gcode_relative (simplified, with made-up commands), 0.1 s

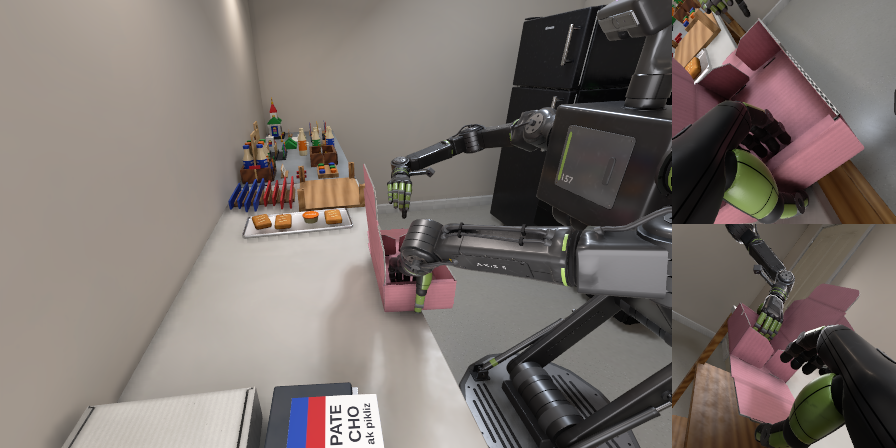R 414 -279 901, 17 64 -75, 21 72 66, 71, tips 15 4 125, 21 90 125, 4 90 126, -12 91 121, -28 93 108. L 490 78 857, 0 -1 -100, 13 99 -1, 52, tips 15 -13 124, 22 -81 125, 4 -80 125, -13 -81 121, -28 -83 109. Base. Camera 687 616 1312, -6 -90 -44, -99 9 -5

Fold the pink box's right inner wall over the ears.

T1 G91 G1 X-1.9 Y-10.4 Z-6.7 A0.1 B-0.2 C0.1 S71.0
T2 G91 G1 X0.0 Y0.0 Z0.0 A0.0 B0.0 C0.0 S49.0
T2 M100 (index) -1.0 0.2 0.9
